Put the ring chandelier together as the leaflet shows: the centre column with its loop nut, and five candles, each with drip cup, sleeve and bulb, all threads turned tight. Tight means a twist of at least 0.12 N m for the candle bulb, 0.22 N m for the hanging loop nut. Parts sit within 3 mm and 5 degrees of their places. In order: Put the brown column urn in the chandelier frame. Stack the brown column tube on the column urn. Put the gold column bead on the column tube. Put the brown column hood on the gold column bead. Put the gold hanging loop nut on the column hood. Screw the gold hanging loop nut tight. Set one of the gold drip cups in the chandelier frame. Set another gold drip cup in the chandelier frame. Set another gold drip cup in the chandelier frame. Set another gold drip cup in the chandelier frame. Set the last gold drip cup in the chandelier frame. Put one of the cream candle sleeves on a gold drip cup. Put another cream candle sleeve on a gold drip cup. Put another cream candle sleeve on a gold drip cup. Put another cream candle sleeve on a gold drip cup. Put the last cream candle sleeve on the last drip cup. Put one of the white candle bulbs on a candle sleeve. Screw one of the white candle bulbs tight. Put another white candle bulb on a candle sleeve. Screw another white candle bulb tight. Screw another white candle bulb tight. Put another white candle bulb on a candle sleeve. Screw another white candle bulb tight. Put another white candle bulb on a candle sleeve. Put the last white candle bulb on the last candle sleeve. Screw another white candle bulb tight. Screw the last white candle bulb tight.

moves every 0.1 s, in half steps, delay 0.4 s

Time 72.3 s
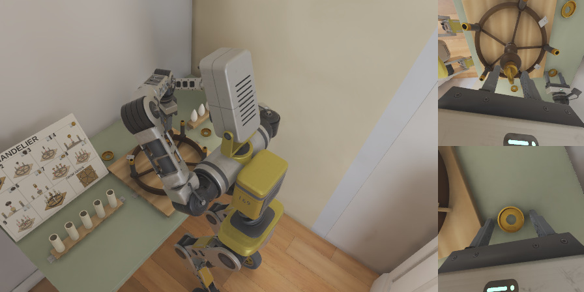C548 R436787542464588468432500574076e515714528 L461721472500600500433500574044e457646403

hold
hold
L500500500500500500460
L500500500500500500460
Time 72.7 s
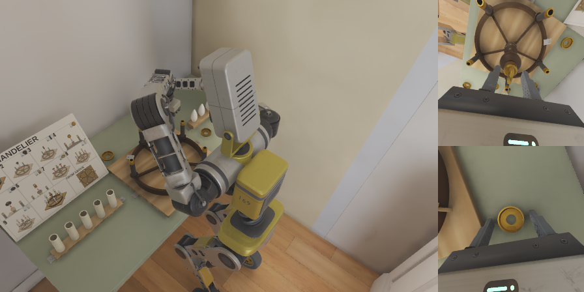C548 R436787542464588468432500574076e515714528 L461721472500600500410500543044e462643403

L500500500500500500461
L500500500
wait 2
L498500500500526500500
L498500500500570500500
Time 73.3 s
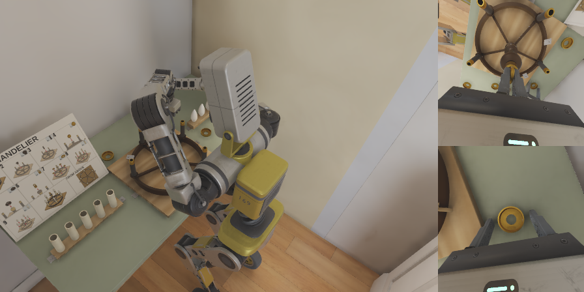C548 R436787542464588468432500574076e515714528 L461721472500600500410500543007e462643403

L498500500500600500500
L498500500500608500500
L498500500500610500500
L498500500500610500500
L498500500500608500500
